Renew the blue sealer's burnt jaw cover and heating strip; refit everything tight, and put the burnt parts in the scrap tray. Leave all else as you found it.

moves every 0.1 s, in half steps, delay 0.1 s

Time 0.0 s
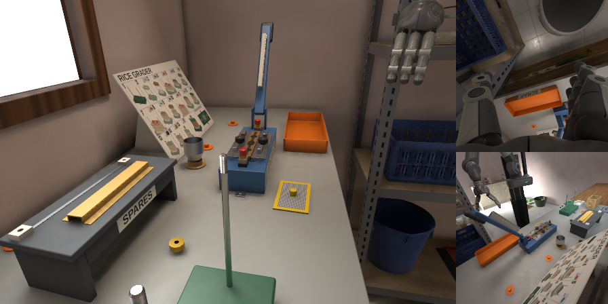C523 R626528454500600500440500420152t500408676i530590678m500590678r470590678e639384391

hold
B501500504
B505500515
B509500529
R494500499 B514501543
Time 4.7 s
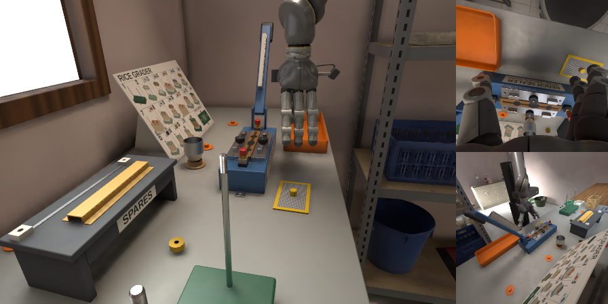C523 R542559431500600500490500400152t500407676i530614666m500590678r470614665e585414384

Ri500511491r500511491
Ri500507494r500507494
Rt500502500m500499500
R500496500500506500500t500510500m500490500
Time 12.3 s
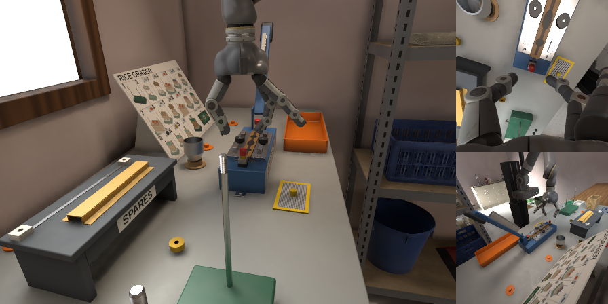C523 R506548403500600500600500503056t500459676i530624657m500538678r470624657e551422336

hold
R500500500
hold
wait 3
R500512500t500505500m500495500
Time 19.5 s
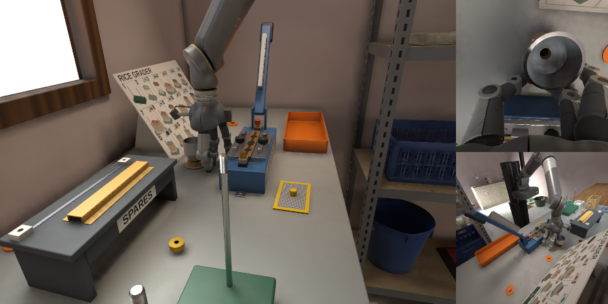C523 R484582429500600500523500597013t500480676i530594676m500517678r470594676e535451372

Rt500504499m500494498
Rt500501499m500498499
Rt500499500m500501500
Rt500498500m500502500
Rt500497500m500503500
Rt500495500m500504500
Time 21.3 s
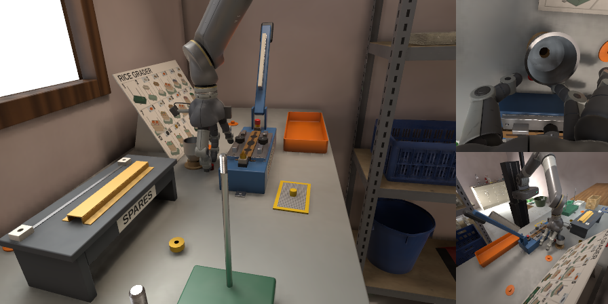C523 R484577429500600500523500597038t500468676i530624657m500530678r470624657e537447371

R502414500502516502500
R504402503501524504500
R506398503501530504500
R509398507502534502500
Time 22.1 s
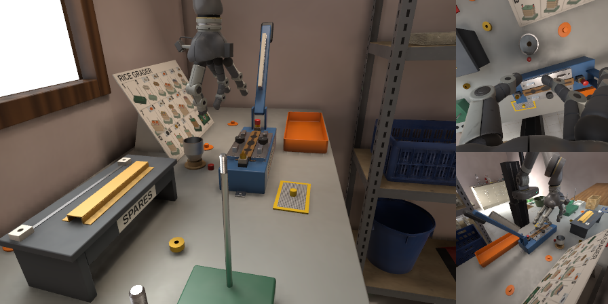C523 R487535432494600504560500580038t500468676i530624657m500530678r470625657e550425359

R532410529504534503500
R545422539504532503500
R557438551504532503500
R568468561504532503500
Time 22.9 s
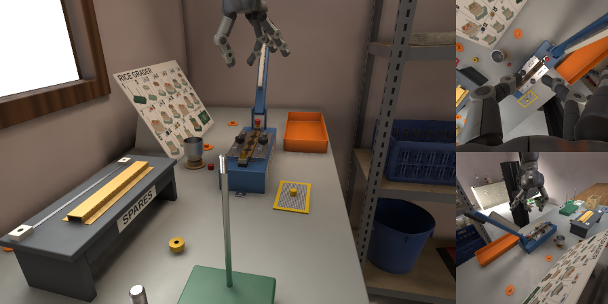C523 R511517454494599513592500539038t500468676i530624657m500530678r470625657e557420361

R539586534506532501500
R527594522506534501500
R516598515508532501500
R507596507506524501500
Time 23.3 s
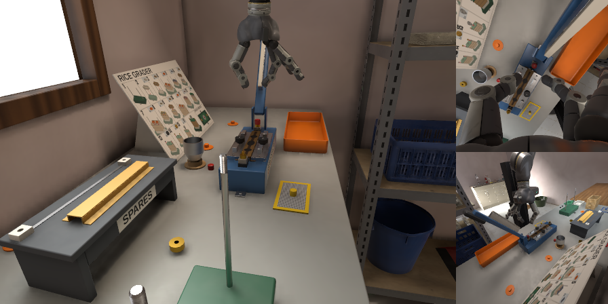C523 R519537461497598518599500514038t500468676i530624657m500530678r470625657e549428365

R504586503504518501500
R502564500
R502540498502504500500
R500518498
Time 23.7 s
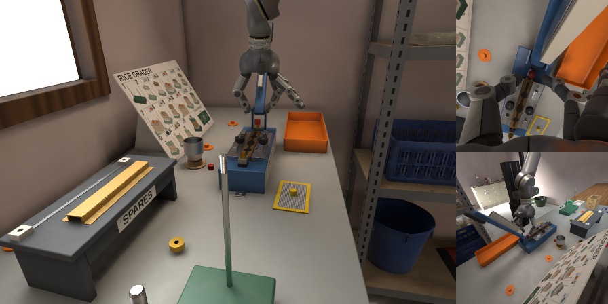C523 R520553462499598520600500503038t500468676i530624657m500530678r470625657e544434367

hold
hold
R500498500
hold
hold
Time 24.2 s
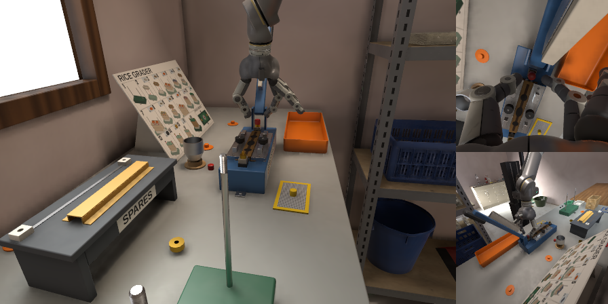C523 R520555462499598521600500503038t500468676i530624657m500530678r470625657e544435367

hold
R500516500t500505500m500495500
R500530500
R500528500t500505500m500495500
R502518500t500505500m500495500
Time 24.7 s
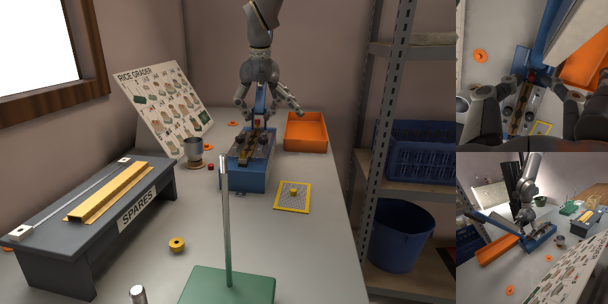C523 R520559462499598520600500503031t500472676i530624657m500526678r470625657e542437368

R502510498t500505500m500495500
Rt500505500m500495500
Rt500505500m500495500
Rt500505500m500495500
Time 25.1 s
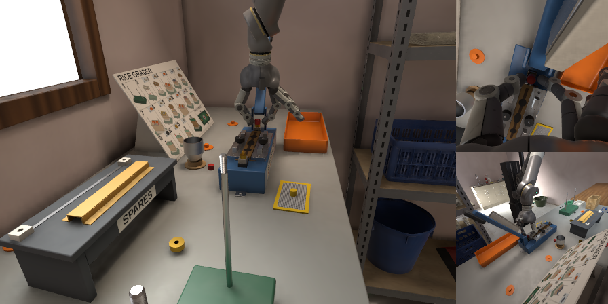C523 R520561462499598521600500503020t500477676i530624657m500520678r470625657e542438368

Rt500505500m500495500
Rt500499500m500495500
Rt500506498i500499501m500491497r500499501
Rt500518492i500496504m500474487r500495504
Rt500530485i500493506m500459475r500493506
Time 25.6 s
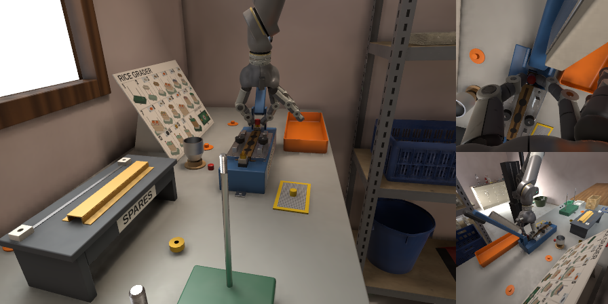C523 R520561462499598521600500503013t500479676i530624657m500516678r470624657e542438368

Rt500532483i500492506m500456471r500492506
Ri500492506m500456472r500492506
R500496500i500492506r500492506
R500494500i500492505r500492505
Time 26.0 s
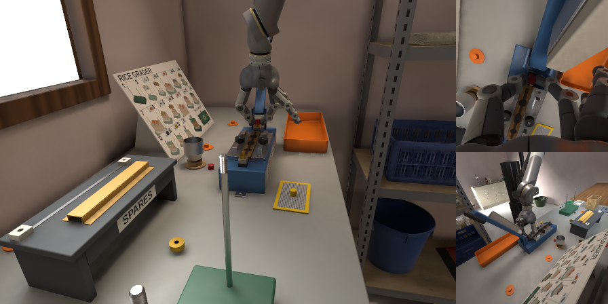C523 R520561462499598521600500503010t500481675i530615665m500515677r470615664e542438369

R500490500i500492505r500492505
R500486500i500492505r500492505
R500480500i500492505r500492504
R500478498500498500500t500529485i500492505m500455471r500492504
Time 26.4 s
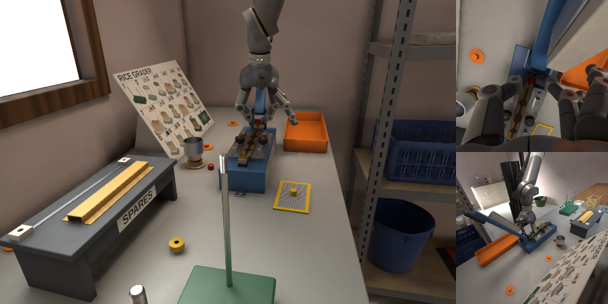C523 R520559462499598521600500503009t500482674i530605671m500515677r470605671e543437368

R502484498i500492504r500493504
R500488500
Rr500495503
R500498500i500497501
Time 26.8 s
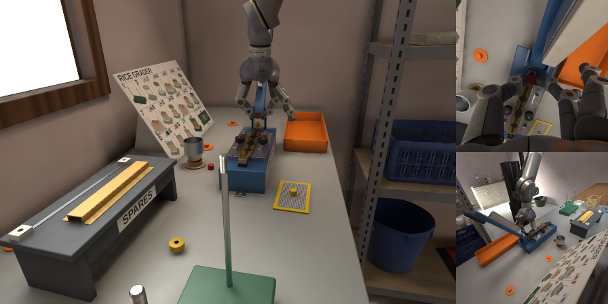C523 R520556462499598521600500503009t500482674i530597675m500515677r470598675e543436367

hold
hold
R518492489500502498500t500525488i500499501m500461477r500498501
R536484477500504498500t500520492i500498501m500468483r500497501
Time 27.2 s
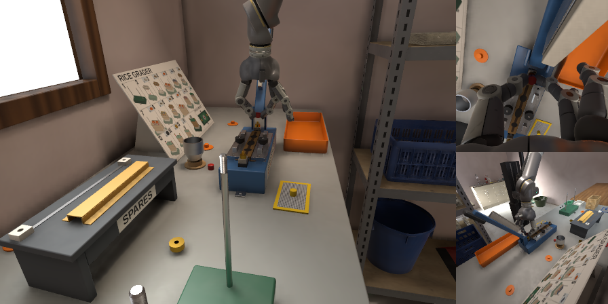C523 R522555461500598521600499503010t500482674i530594676m500515677r470595676e544435366

R551484467500508498500t500514495m500476489
R560490465500510498500t500511497i500499500m500480492r500499500
R560498463500510498500t500510497m500484493r500501500
R560500463499512496500t500509497i500501499m500486494
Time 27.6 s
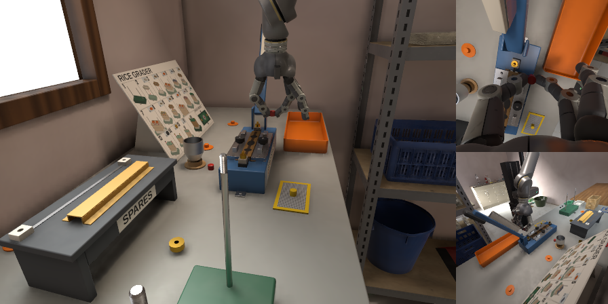C523 R534553454502598521600499496011t500481676i530593677m500515678r470592677e548428360

R560504463499512496500t500508497m500488495r500502499
R558512464499512496500i500501500m500488495
R556524466499512496500t500507498i500501500m500489496
R551536469501510496500m500490496
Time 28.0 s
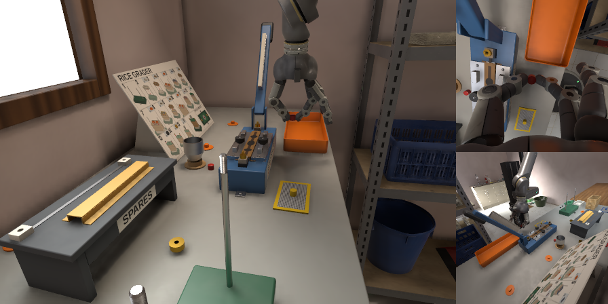C523 R547556446506598520599496487012t500480676i530594676m500516678r470594676e550424357

R542550476500510498500t500506498
R531560480498512498500
R520566487499512496500
R513566492501508496500m500491497
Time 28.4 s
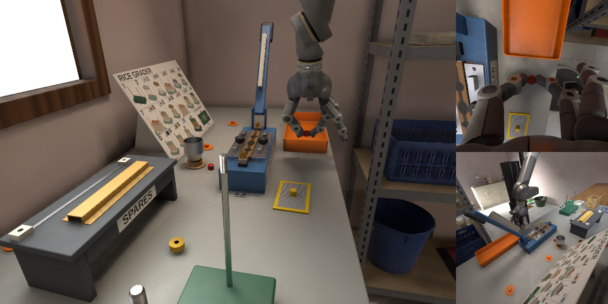C523 R554567441509598519598495480012t500480676i530594676m500516678r470594676e548427359

R507562495500504498500
R505552497t500506498
R500536498500502500500
R500520500
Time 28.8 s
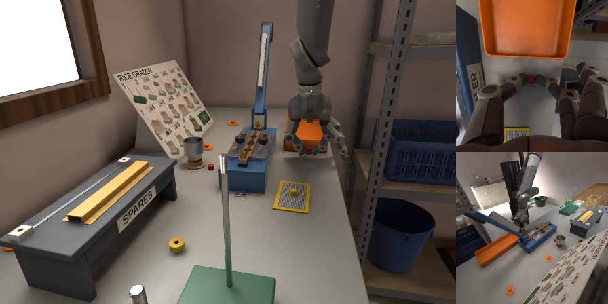C523 R556580440512598519597493476012t500480676i530594676m500516678r470594676e543436366

R500508500
hold
hold
R500500500
hold
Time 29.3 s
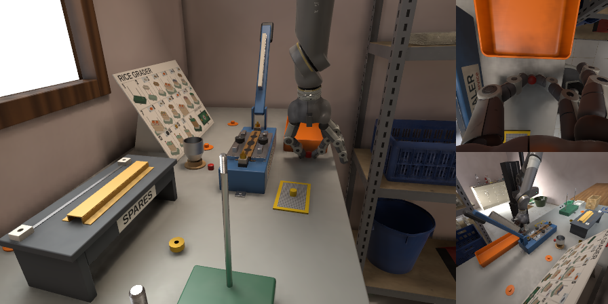C523 R556581440511598519597493476012t500481676i530594676m500516678r470594676e543436366

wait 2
Rt500503499m500494498
R500502500t500501500m500499500
Rt500499500m500501500
Rt500497500m500502500
Rt500495500m500503499
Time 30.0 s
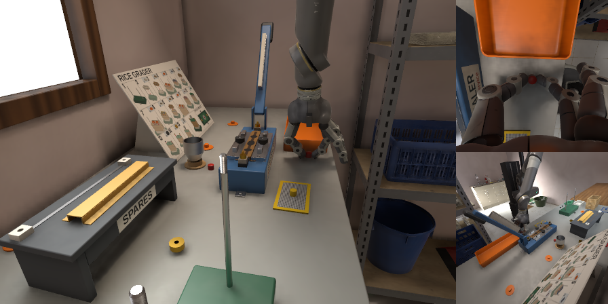C523 R556581441511598519597493476015t500480676i530594676m500519679r470594676e543436366

Rt500492500i500506497m500506499r500506497
Rt500487500i500516491m500510499r500518491
Rt500486501i500517491m500508500r500520489
Rt500488501i500516490m500504500r500518488
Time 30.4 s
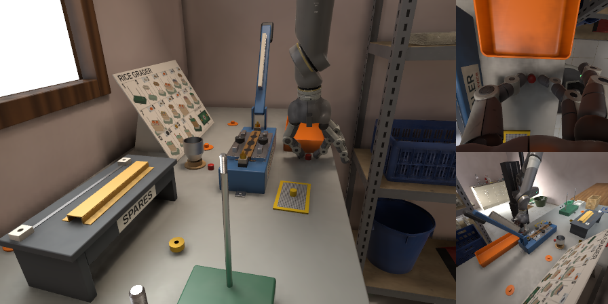C523 R556581440511598519597493476029t500473675i530604671m500526678r470606671e543436366

Rt500490501i500514491r500512491
R500502500i500512491r500510492
Ri500509493
R500500500t500497501
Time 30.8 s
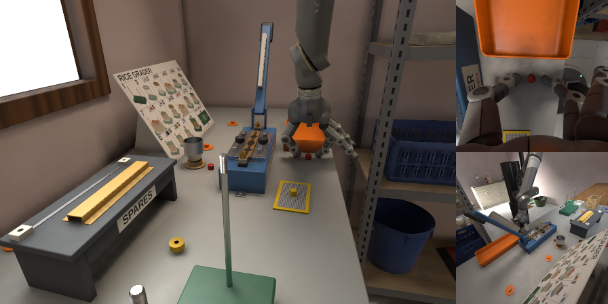C523 R556581440511598519597493476039t500465675i530621660m500528678r470622659e543436366

R500496500i500504497r500502498
R500488500t500500501i500502498
R500476500t500505500
R498460500498500502500t500506500
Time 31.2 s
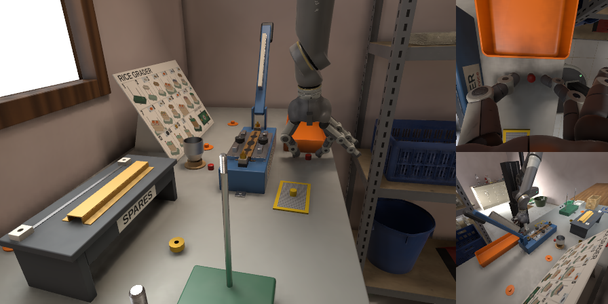C523 R556579440511598519597493476041t500463676i530624658m500528678r470624657e543435365

R494438499i500502498
R488420500495500503500t500503500
R472414496491500505500t500502500i500503497
R453422493487500506500
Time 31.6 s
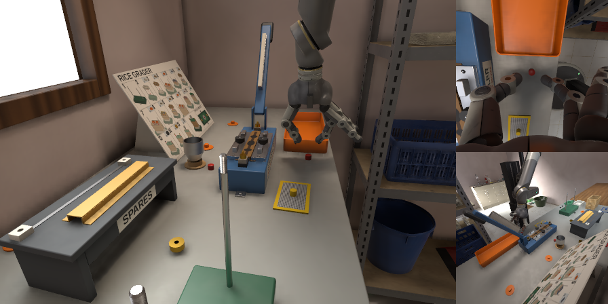C523 R553564440509598516597495476036t500469676i530623659m500528678r470625657e549426357

R431444490485500506500
R413466487487500506500
R405486484487498508500
R409502484487498508500
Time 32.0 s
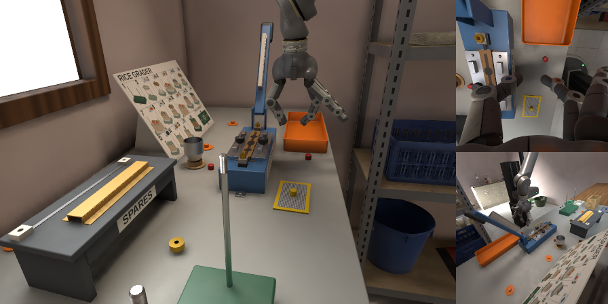C523 R537553437504600507597498477035t500470676i530622659m500528678r470625657e548426355

R423512488491500507500
R443518489493500505500
R471520494
R492520499
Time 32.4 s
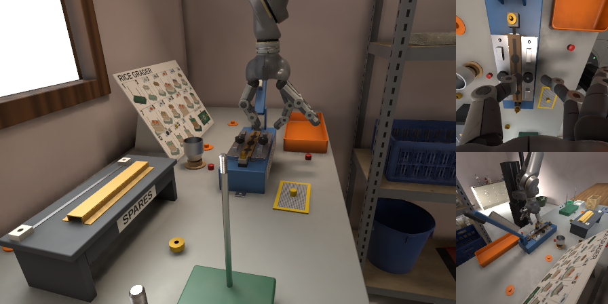C523 R523556434501600500597499477035t500470676i530622659m500528678r470625657e545430356

hold
R500502500
hold
hold
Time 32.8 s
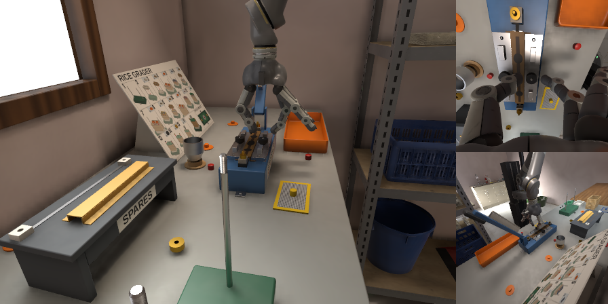C523 R522558434500600500597500477035t500470676i530622659m500528678r470625657e544431357

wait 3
R500510500t500502500i500502498m500499500
R500520500t500504499i500501499m500496499r500498502
R500520500t500504500i500503497m500497500r500500501
R500516498t500502500i500503497
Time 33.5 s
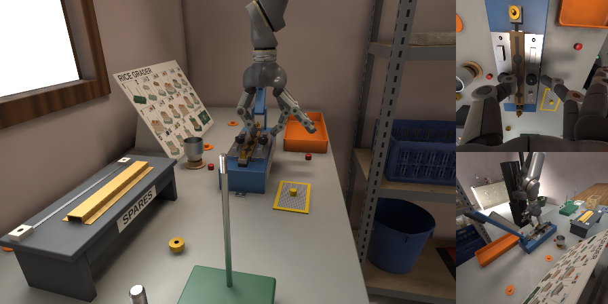C523 R522561434500600500597500477031t500472676i530621660m500526677r470624657e542433358

R500512498t500505499i500500499m500494499r500497503
R500508498t500501500i500503497m500499500r500500499
R506504489t500504499i500503498m500495499r500499500
R511500479t500501500i500506495m500499500r500502498
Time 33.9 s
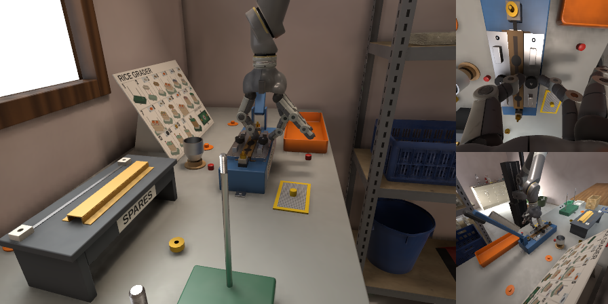C523 R522563434500600500597500477024t500475675i530619662m500522677r470622659e542433358

R508500475t500500501m500501501r500502498
R507502469i500503497
R512502459t500504499
R511502455t500507498
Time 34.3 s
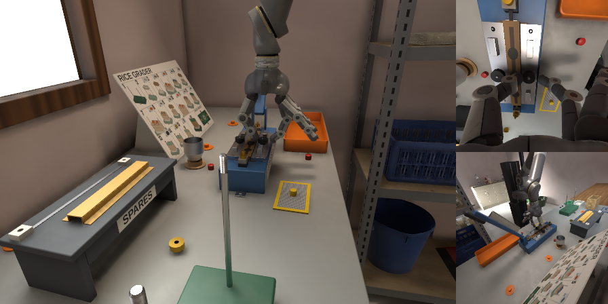C523 R523563428499600500597501477031t500469677i530624658m500523678r470624657e544430354

R473502480t500508498i500503497
R435502513t500506498
R459502530t500501500
R507500533t500499500
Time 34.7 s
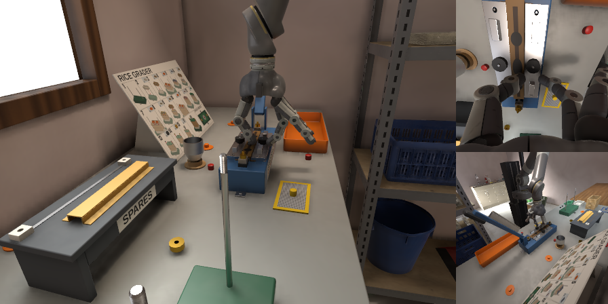C523 R515564426500600500597500477023t500476675i530622659m500523678r470624657e540434353

R525498536
R515500545
R499502548m500494498
R496500542m500491498
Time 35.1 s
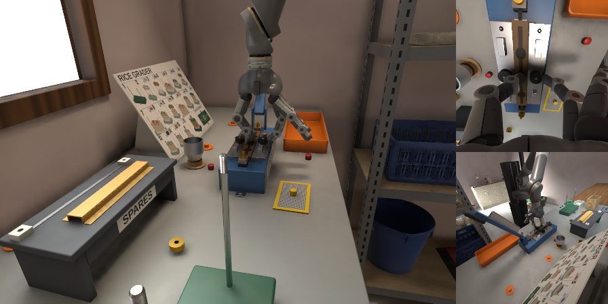C523 R519563434500600499597500477032t500475675i530622659m500530680r470624657e540436359

R532500519m500490498
R566500492
R543500472m500499500
R495500465m500502500e505486479
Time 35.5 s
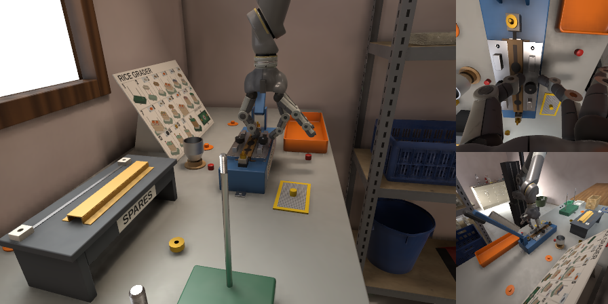C523 R527563436500600500597500477023t500474675i530622659m500521678r470624657e543433360

R477500462500500498500
R485502451t500501500
R504502446
R507504453t500507499
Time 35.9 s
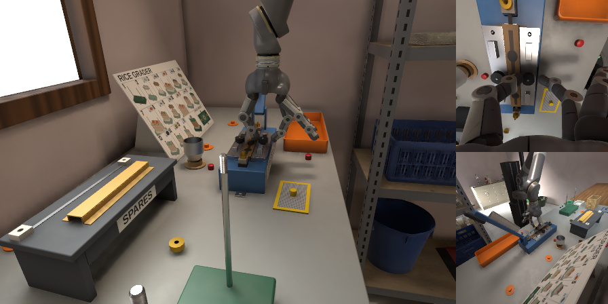C523 R523563428500600501597501477031t500468677i530622659m500523678r470624657e544430354

R472502482t500509498
R436502511
R459502528t500502499
R507500533t500499500
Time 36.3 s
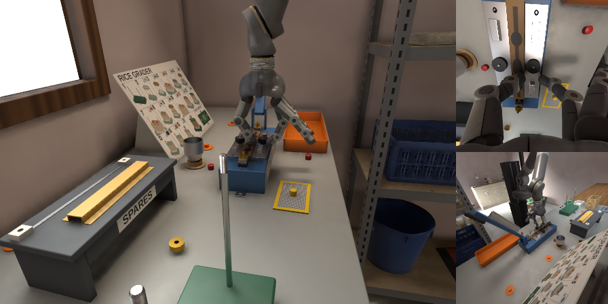C523 R515564426500600500597500477023t500477675i530622659m500523678r470624657e541434353

R525498536t500497501
R515500545m500498500
R497500548m500494499
R495500544m500491498
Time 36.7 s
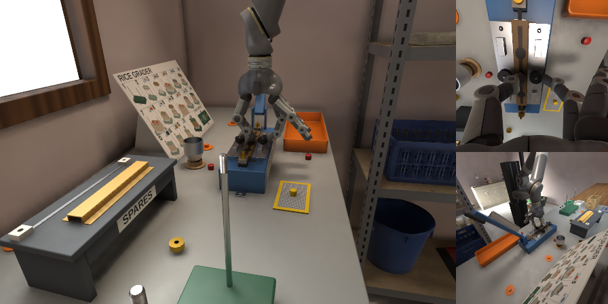C523 R519563434500600500597500477032t500475675i530622659m500530680r470624657e541436359

R532500519m500490498
R566500492
R543500472m500499500
R495500465m500502500
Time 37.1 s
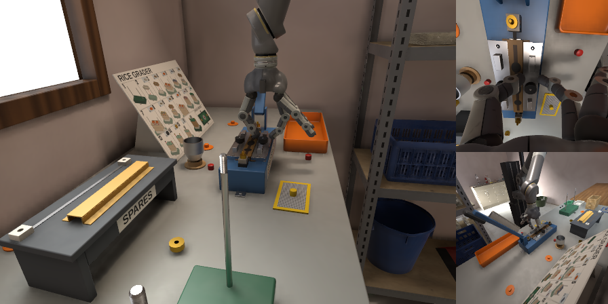C523 R527563436500600500597500477023t500474676i530622659m500521678r470624657e543432360

R478502460
R485502451
R506502448t500505499
R507502455t500508498
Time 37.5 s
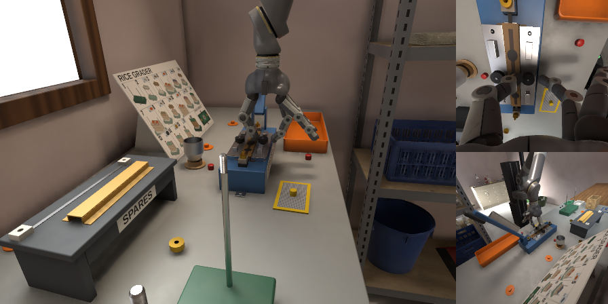C523 R523563428500600501597500477031t500468677i530622659m500523678r470624657e544430353

R470502481t500510498
R436502511t500508498
R459502528t500501500
R507500533
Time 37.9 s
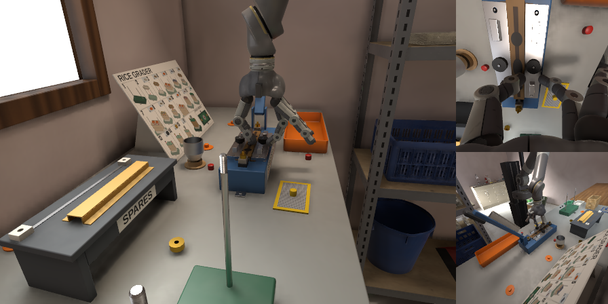C523 R515564426500600500597500477022t500477675i530622659m500523678r470624657e540434353

R525498536t500496501
R515500545t500497501m500498500
R499500548m500494499
R496500542t500499500m500491498
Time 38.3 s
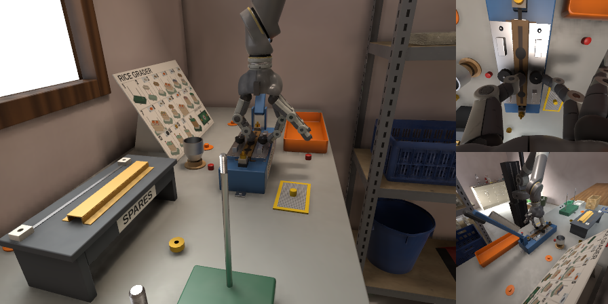C523 R519563434500600500597500477032t500475676i530622659m500530680r470624657e540436358

R532500519m500490498
R566500492
R543500472m500499500
R495500465m500502500
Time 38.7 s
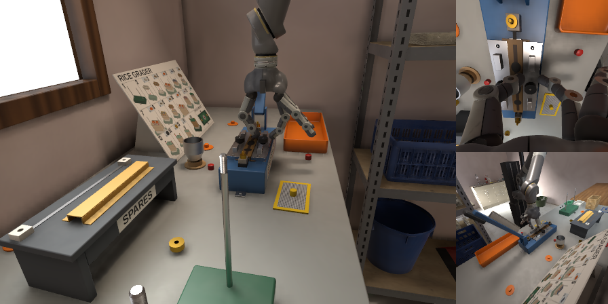C523 R525563436500600500597500477024t500474676i530622659m500521678r470624657e543434360

R477502462t500501500
R483502449
R502502446t500505499
R515502452t500508498
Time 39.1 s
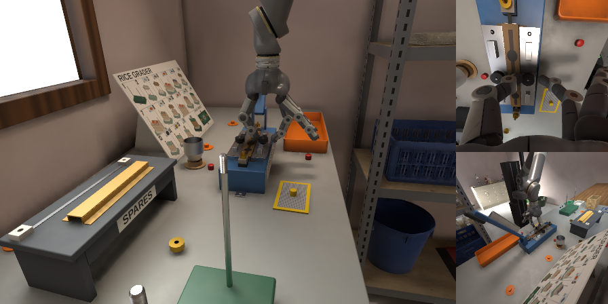C523 R523563428500600501597500477031t500468677i530622659m500523678r470624657e543431353

R513502470t500509498
Rt500508498
Rt500502500
Rt500499500
